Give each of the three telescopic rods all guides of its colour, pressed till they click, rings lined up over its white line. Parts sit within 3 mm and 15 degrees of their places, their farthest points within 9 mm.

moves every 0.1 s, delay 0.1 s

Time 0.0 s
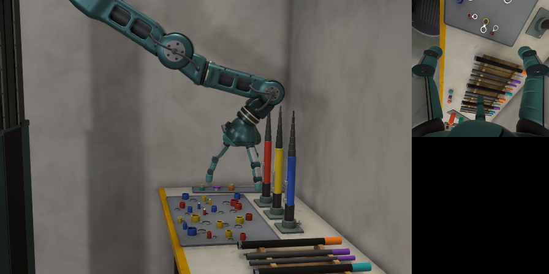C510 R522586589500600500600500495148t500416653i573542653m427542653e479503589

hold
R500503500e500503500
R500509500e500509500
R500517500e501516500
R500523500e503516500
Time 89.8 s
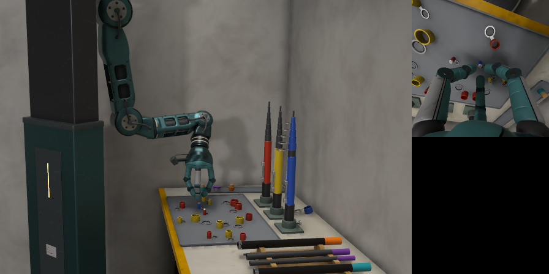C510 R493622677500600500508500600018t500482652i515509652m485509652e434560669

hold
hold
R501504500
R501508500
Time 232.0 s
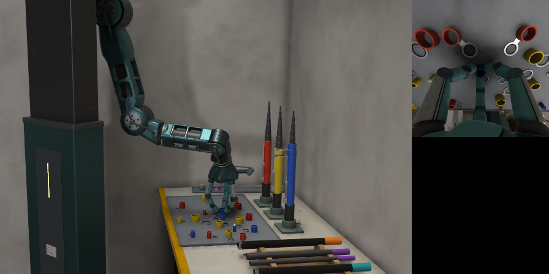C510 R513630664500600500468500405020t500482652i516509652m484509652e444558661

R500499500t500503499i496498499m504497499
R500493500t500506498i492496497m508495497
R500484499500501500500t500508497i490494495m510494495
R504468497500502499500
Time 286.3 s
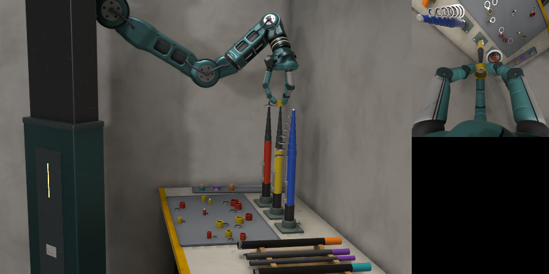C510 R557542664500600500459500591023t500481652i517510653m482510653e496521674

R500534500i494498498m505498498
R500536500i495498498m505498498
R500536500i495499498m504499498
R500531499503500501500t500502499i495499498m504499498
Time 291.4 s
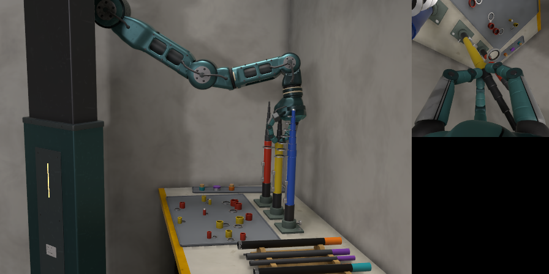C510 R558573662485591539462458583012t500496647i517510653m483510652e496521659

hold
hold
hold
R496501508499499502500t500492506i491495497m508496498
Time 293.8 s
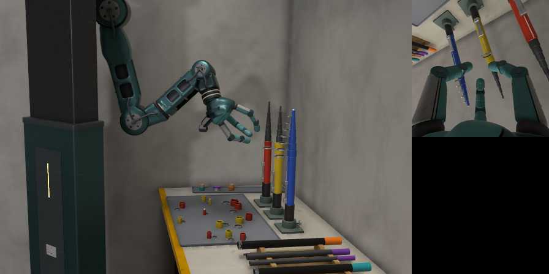C510 R532569657579562502550435558036t500474652i523513653m478513653e441559665

R491539488525537503500
R492539488525538505500
R494538488524538507500
R495536488523538509500
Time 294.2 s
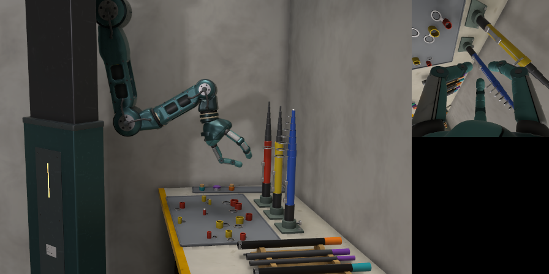C510 R528587651572568483568427496036t500474652i523513653m478513653e437559664

R495535488523538512500
R496533489523537514500
R498531490523536515500
R500528491522536517500
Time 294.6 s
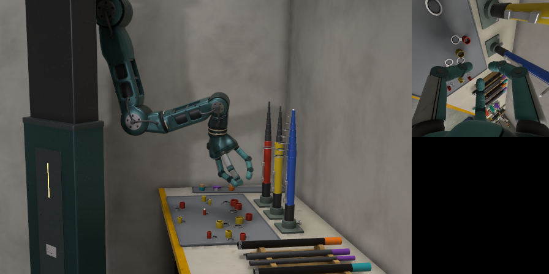C510 R525603646546585475559450436036t500474652i523513653m478513653e446558661

R501526492521534518500
R503522494520531518500
R504518496518528516500
R503517498511518511500
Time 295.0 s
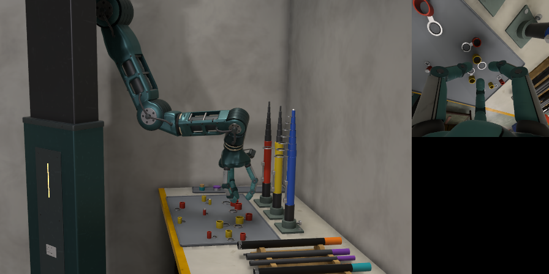C510 R525615643511599490524488404036t500474652i523513653m478513653e460552653

R500516499505507505500
R499511501
R500506501500500500500
hold
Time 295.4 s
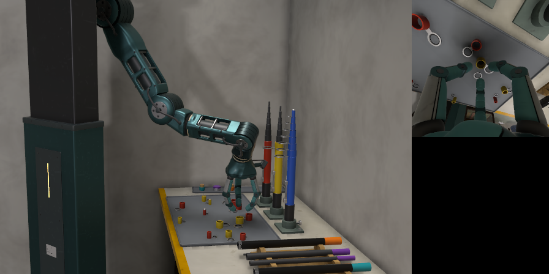C510 R525621643500600500508500400036t500474652i523513653m478513653e467547648

R500501500
hold
hold
R500503500
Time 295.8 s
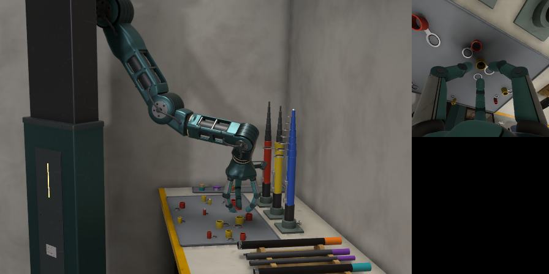C510 R525622643500600500508500400036t500474652i523513653m478513653e468547648

R500508500
R500514500
R500518500t500502500i497498499m503498499
R500515500t500505500i495497499m505497499
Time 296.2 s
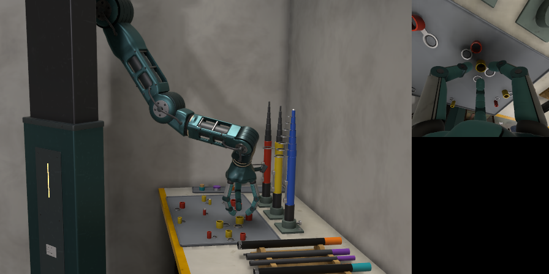C510 R525626643500600500509500400036t500474652i523513653m478513653e469546648

R500510500i495497500
Rt500505500m504498500
R500501500t500501500i499500500m501500500
Rt500504499i495497498m505497498
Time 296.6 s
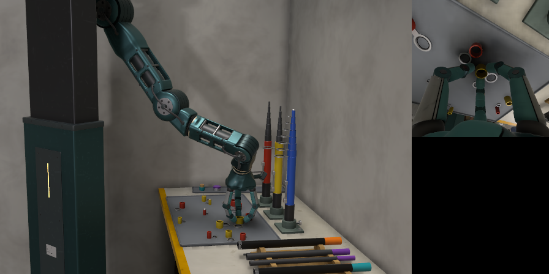C510 R525630643500600500509500400025t500479652i518511652m482510652e471544647

Rt500507497i491495495m509495495
Rt500509497i489494495m511494495
R500499500
R500495500t500507497
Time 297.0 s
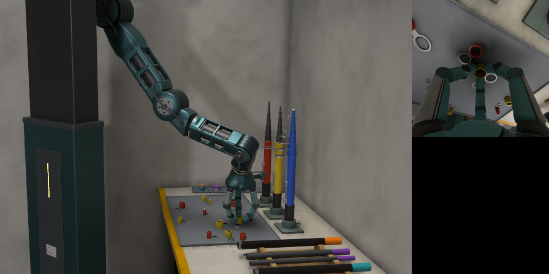C510 R525630643500600500509500400020t500482652i516509651m485509651e471544647

R500487500500501500500
R500473498502505499500
R501460496505510499500
R504448496507517497500
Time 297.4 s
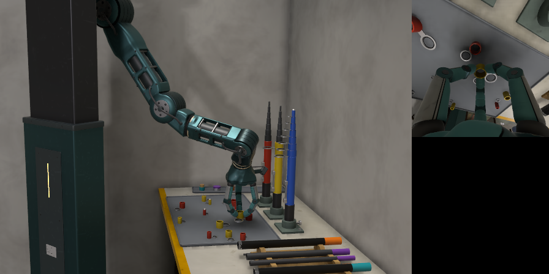C510 R526624643501600501505501400019t500482652i516509651m485509651e468547648

R507440497507522496500
R509435500506523497500
R511433504504523497500
R513432507501523497500
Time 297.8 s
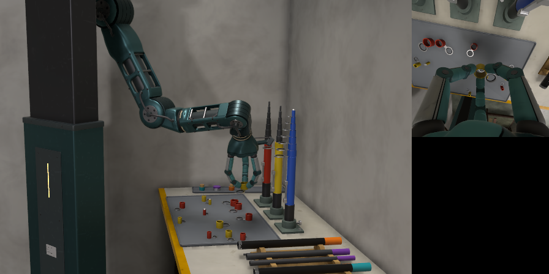C510 R529599642507599509477511403019t500482652i516509651m485509651e461550648

R514433510500522499500
R517432512500522500500
R521433513500523502500
R524435516500524504500
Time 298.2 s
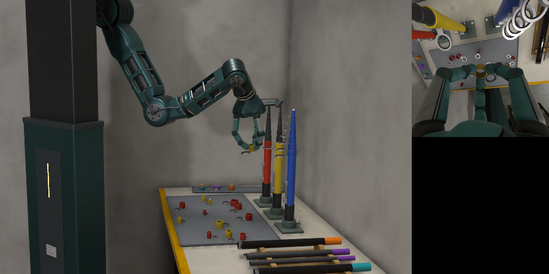C510 R535570645512599506447512416019t500482652i516509651m485509651e465548648

R527439519500524505500
R530445524499523506500
R532455529499522506500
R530473531499518505500
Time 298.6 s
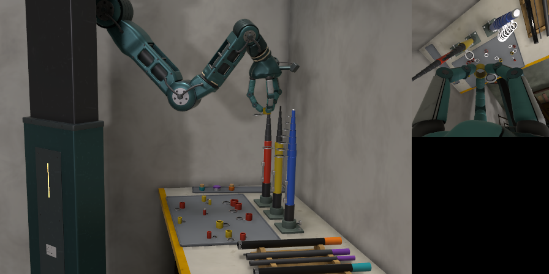C510 R546543653507600502420507440019t500482652i516509651m485509651e484535652

R525490527499512504500
R515502517499507502500
R506508507
R501508501500501500500
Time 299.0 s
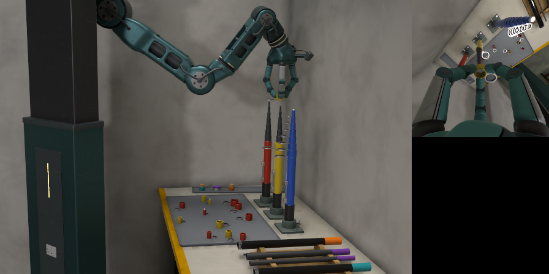C510 R557537664500600500409500458019t500482652i516509651m485509651e494525660

R500504499
hold
hold
R500501500
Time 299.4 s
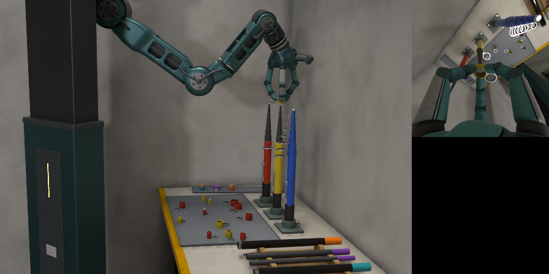C510 R557539665500600500409500458019t500482652i516509651m485509651e493526661

R500504500t500505498i494497497m507496497
R499509500t500504498i495498498m505497498
R499517501t500503499i496498499m504498499
R500525501t500502499i497499499m503498499
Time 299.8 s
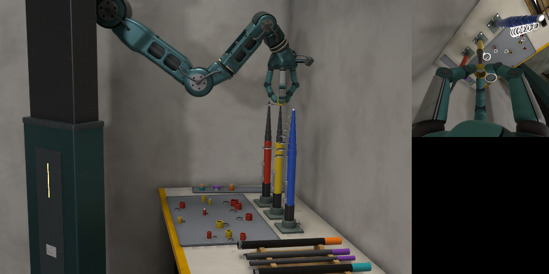C510 R557541665500600500409500458020t500482652i516509651m485509651e492527661

R500532500i498499499
R500535500t500502499m503499499
R500532500499500503500t500501499i498499499
R501524501497500507500m502499499
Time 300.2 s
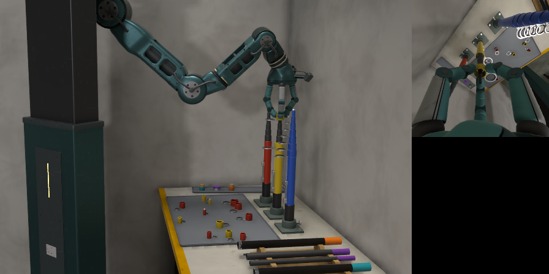C510 R557554665500600500409500458021t500481652i517510652m484509652e487534661

R503515501494500511500
R504509502493500515500i498499500
R504506502493500516500i499500500m502499499
R504506502493500516500t500501500
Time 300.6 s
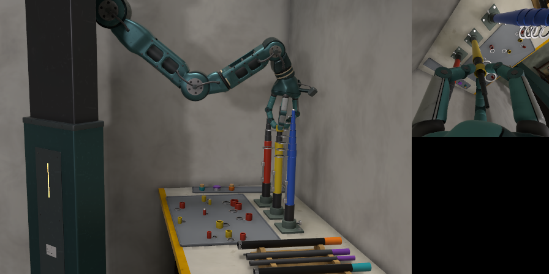C510 R557562665484598493411482459021t500481652i517510652m484509652e491529663

R502506501494500513500i498499499
R501507501495499509500
R501510501497499505500
R501512501
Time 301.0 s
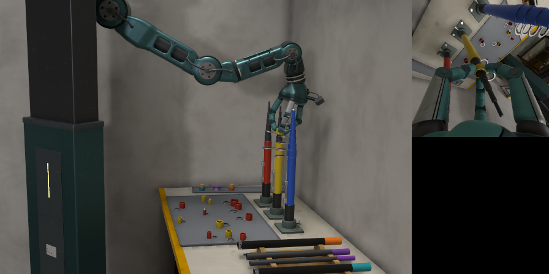C510 R558564665464592484417461461022t500481652i517510652m484509652e499517667

R501512500
R500510500i498499499m502499499
R500507500i499500500m501500500
R500504500500500501500t500499500i501500500m499500500
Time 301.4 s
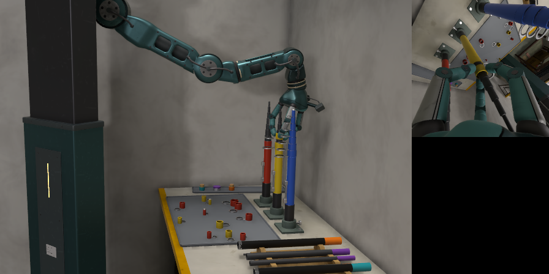C510 R558569665463591483417459461022t500481652i518510652m483510652e499517667

Rt500498500i501501500
R500499499499500501500t500497500i502501500m498501500
R499497499499500501500t500497500i502501500m498501500
R499496500499500501500t500496500i504502500m496503500
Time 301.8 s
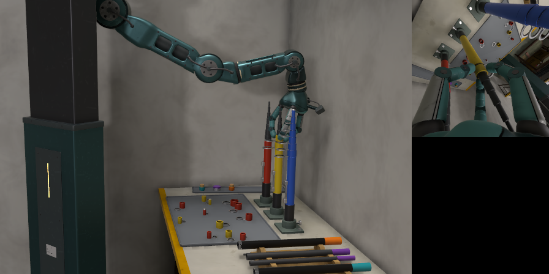C510 R558570665462591482418458462025t500479652i519511652m482510652e500517667

R499492500t500496501
R500489500m497502500
R502490501
R503493501t500503500i497498500m503499500
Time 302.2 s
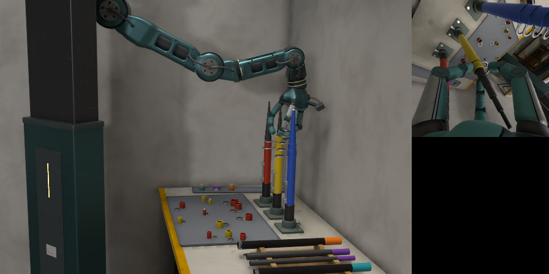C510 R558567665461590481418457462034t500475652i522513652m478513652e500516667

R502496501t500505500i496497500m504498500
R501497501501500499500t500505500m504498500
Rt500505500i495497500m504497500
Rt500505500i496497500m504497500
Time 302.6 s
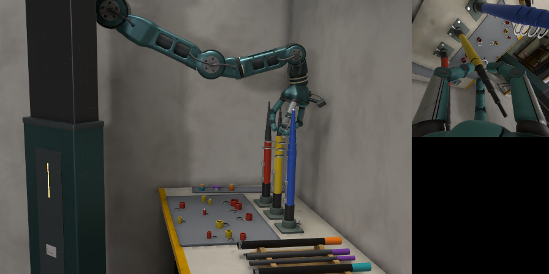C510 R559564666462591482418458462027t500479653i519511653m481511652e501514667

Rt500505500i495497500m504497500
Rt500505500i495497500m505497500
Rt500505500i495497500m505497500
Rt500505500i500500499m500500499
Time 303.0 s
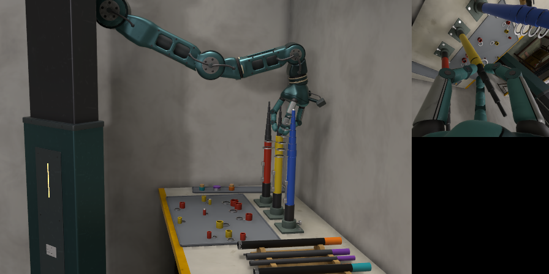C510 R558564665462591482418458462017t500485653i515509653m485509653e501514667

Rt500505500i500500499m500500499
Rt500502499i495497498m505497498
R500501500t500502498i492495497m508496497
R500502500t500502498
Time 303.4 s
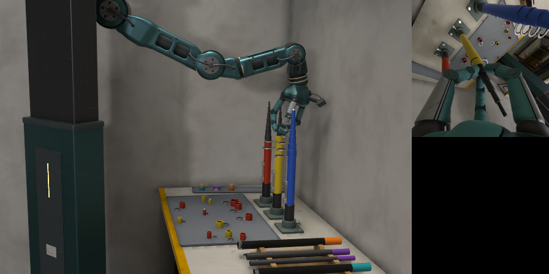C510 R559564666462591482418458462014t500489653i515509653m485509653e501514667

R500504500
R500505500
R500509500i493497497
R500513500
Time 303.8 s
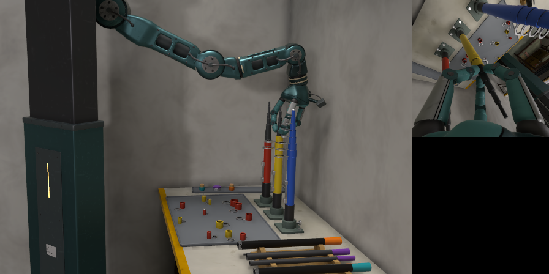C510 R559565665462591482418458462012t500489652i514508653m485508653e501514667

R499516500
R497519499t500496502i493497497m508497497
R496521498t500495503
R495523498
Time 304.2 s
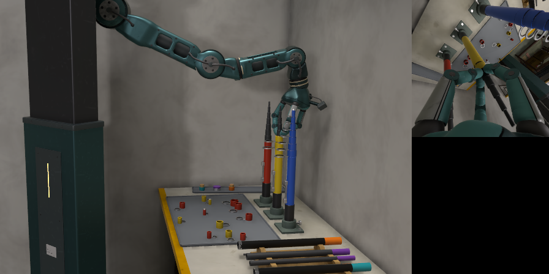C510 R560567666463591482417459462008t500497647i514508653m485509653e501514667

R495523498
hold
R495522498
hold
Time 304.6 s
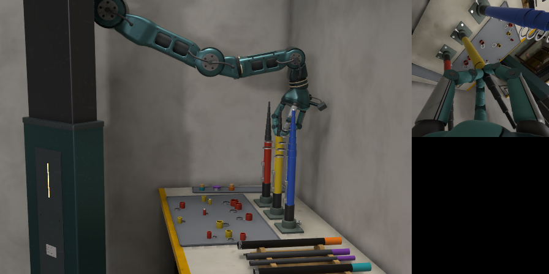C510 R560568666463591482417459462008t500498646i514508652m485509653e502512668

R495520498t500494504i491495497m509495496
R494508498501500501500t500495504i490494496m510494495
R494495497502500499500
R494487497504500495500t500492505i494497498m506496497
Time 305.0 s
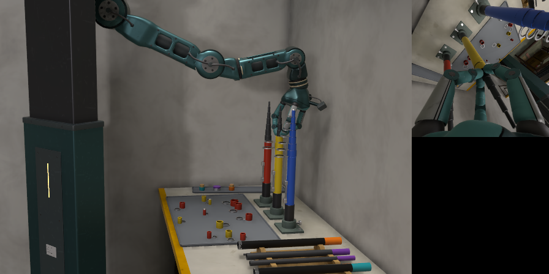C510 R560567666464591482417459462007t500497647i514508652m485509653e501514667

R493481497505500489500t500486504i502501499m499500498
R492471496508501483500t500484503i506504500m495503499
R491463496509500480500t500487501i507504499m495503499
R493454498508498481500t500493501
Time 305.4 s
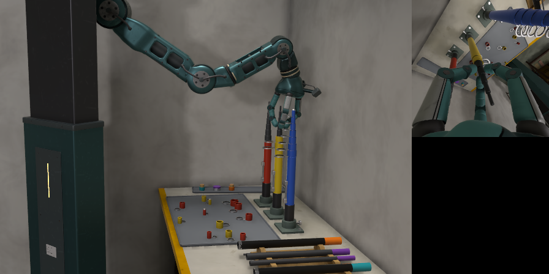C510 R558558665482598492411480459021t500481652i516509652m483510652e494525664

R494449501506495483500i503502500
R485461504497482483500
R473481505486469483500
R468501503479463485500
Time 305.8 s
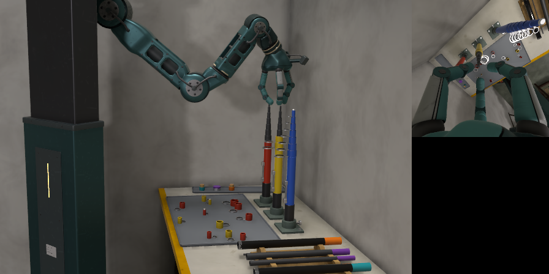C510 R553540665511599492419505442030t500477653i521512652m479512652e489531661

R469514498476461487500
R473525493474462490500
R478532490473463491500
R480535488473464493500
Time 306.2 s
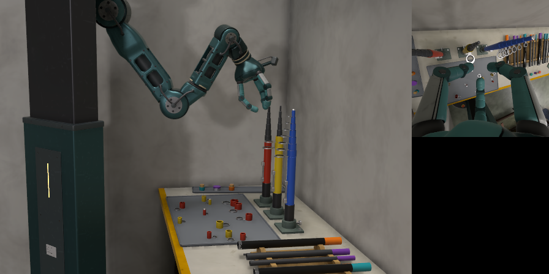C510 R541547663540587472462488408031t500477653i521512652m479512652e474545664

R481536487473464495500
R481536486473464496500
R482537485473464498500
R484536484474464500500
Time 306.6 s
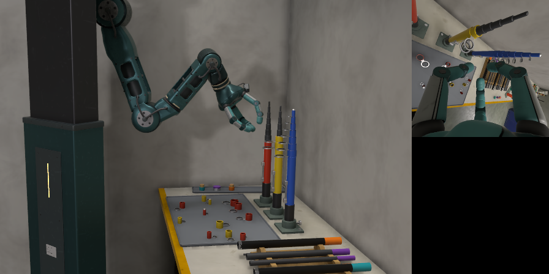C510 R533562657564570468511451413031t500477653i521512652m479512652e452556663

R485536484474464503500
R485536484475464505500
R485535484475464507500
R486534483476463509500
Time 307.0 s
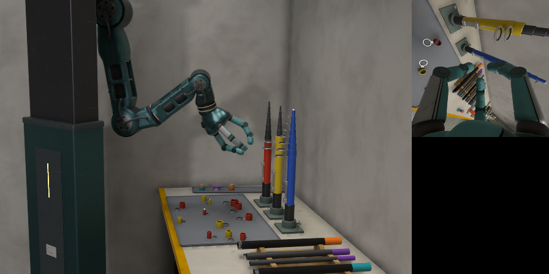C510 R527578650575564481551427454031t500477653i521512652m479512652e436559663

R486533483478462511500
R486532483479463515500
R487531484480463518500
R488530484482463521500
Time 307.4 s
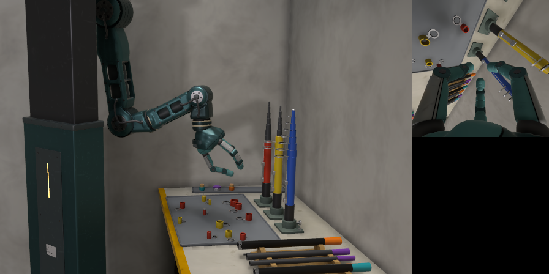C510 R520593643567574500573433514031t500477653i521512652m479512652e434560663

R488529484483463524500
R488529485484464527500
R489529486486465528500
R490531487487467528500
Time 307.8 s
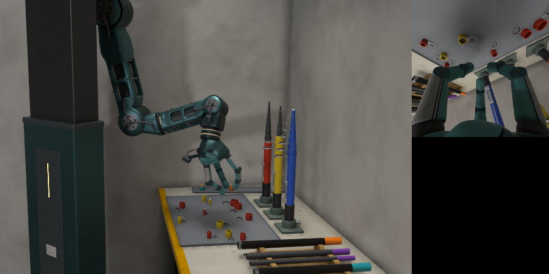C510 R514606636533594508568471567031t500477653i521512652m479512652e443558660

R491532489488471525500
R493528494492481517500
R496521498497492507500
R498513500
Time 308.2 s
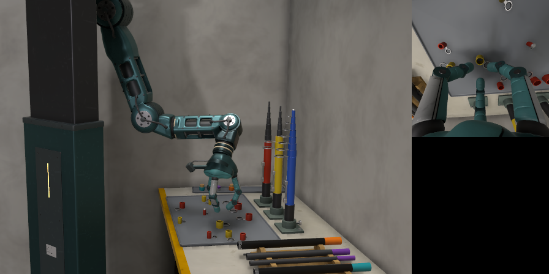C510 R510619632500600500544500590031t500477653i521512652m479512652e452556660

R500507500
hold
hold
hold
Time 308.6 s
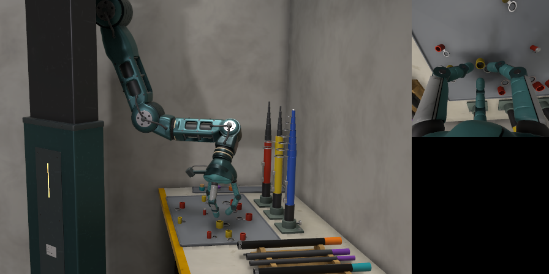C510 R510622632500600500543500590031t500477653i521512652m479512652e453555660

hold
R499503500
R499508500
R500514500
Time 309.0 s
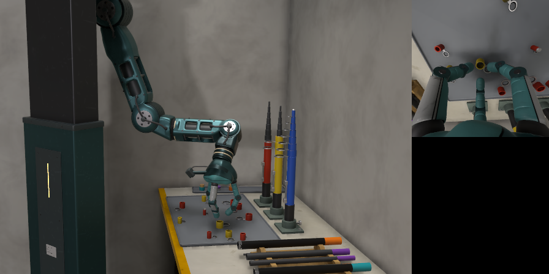C510 R509623632500600500543500590031t500477653i521512652m479512652e453555660

R501518500t500503500i498499500m502499500
R500516500t500505500i496498500m504498500
R500510500t500505500
R500505500i496498500m504498500
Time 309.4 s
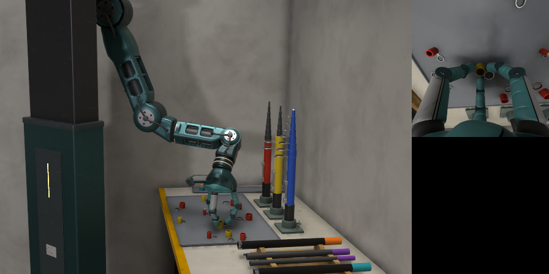C510 R510630632500600500543500590025t500480653i519511652m481511652e454555659

Rt500502499i498499499m502499499
Rt500506497i494496497m506496497
Rt500501500i499500500m501500500
R500498500t500503499i496498499m504498499
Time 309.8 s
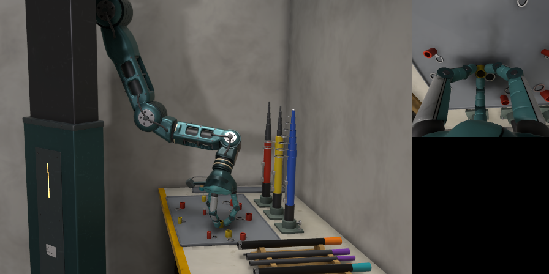C510 R510630632500600500543500590018t500483652i516509651m485509651e455555659

R500493500t500506498i492495497m508495497
R500486501500501500500t500508496i490494495m510494495
R502476502502507495500
R505467503505515489500
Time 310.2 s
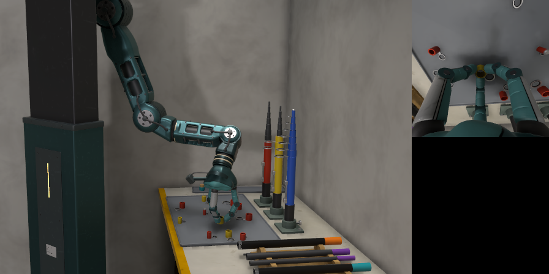C510 R510626632501600501545499589017t500484652i515509652m485508652e454555660

R508464505508524483500t500507497
R510466507511532478500
R512468509513536475500
R513469510514536475500
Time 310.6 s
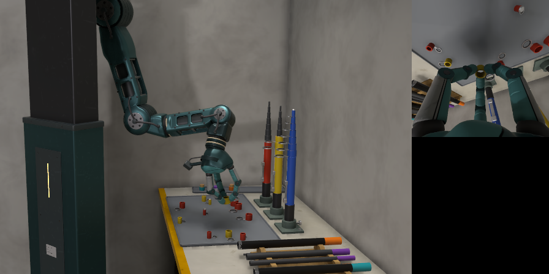C510 R515611635531595507572471563016t500484652i515509652m485508652e447557659

R514470510514536477500
R514470511515537479500
R514469511516538481500
R514467511518538483500
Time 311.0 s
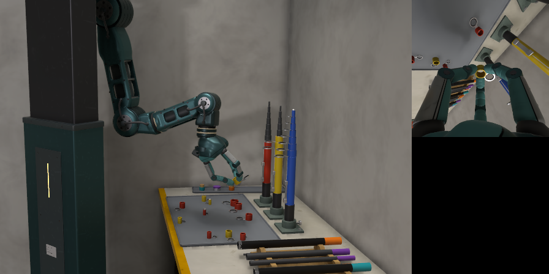C510 R521597639563577498577437510016t500484652i515509651m485508652e439559661

R514466511519537486500
R515465511520537488500
R516464511521537491500
R515464511522536493500
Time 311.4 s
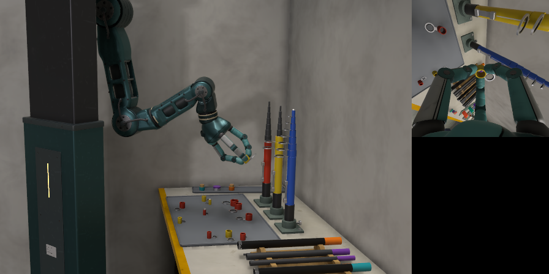C510 R528581644572567480552429452016t500484652i515509651m485508652e438559662

R515463511523536495500
R515462511523536497500
R515462511524536498500
R516461511525536500500
